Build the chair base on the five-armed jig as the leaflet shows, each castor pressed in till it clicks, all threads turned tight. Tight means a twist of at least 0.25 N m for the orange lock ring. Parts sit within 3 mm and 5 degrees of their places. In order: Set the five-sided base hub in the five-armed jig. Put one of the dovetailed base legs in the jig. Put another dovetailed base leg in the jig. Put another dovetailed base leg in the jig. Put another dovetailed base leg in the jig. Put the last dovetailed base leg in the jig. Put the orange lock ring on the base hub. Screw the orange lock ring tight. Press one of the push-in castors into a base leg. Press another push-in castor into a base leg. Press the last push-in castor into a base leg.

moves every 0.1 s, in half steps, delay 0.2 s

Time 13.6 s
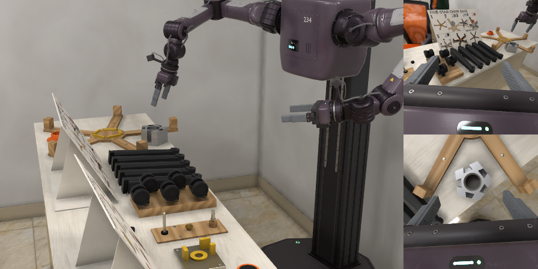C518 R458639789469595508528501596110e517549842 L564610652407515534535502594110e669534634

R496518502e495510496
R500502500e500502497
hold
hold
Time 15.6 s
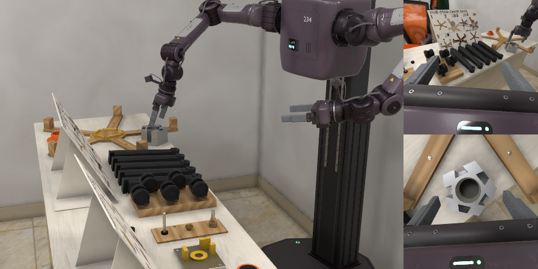C518 R455659791468594509528500596110e513554838 L564610652407515534535502594110e669534634

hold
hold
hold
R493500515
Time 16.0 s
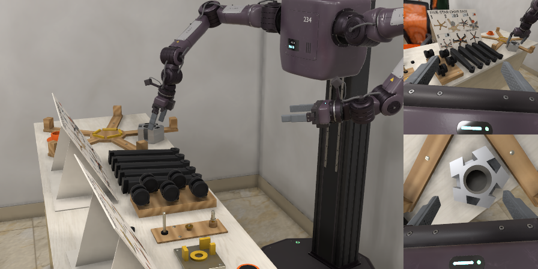C518 R454662791468594509528500596110e513556838 L564610652407515534535502594110e669534634

R486500527
R483498530502500501500
R487498525
R493498515
hold
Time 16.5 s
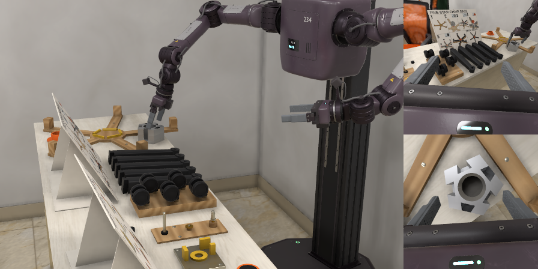C518 R452662796468594509528500596110e514556839 L564610652407515534535502594110e669534634

R502498501
hold
hold
hold
R499510502
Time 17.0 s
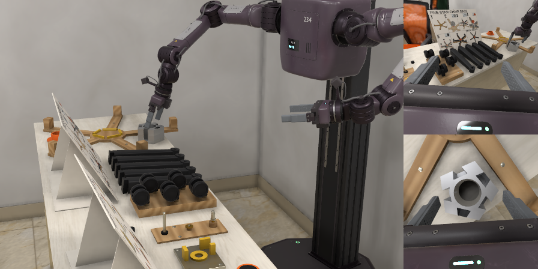C518 R451662798467594510528500596110e514556840 L564610652407515534535502594110e669534634

R493520502
R493524502
R493524502
R493524505
R492522504499498502500
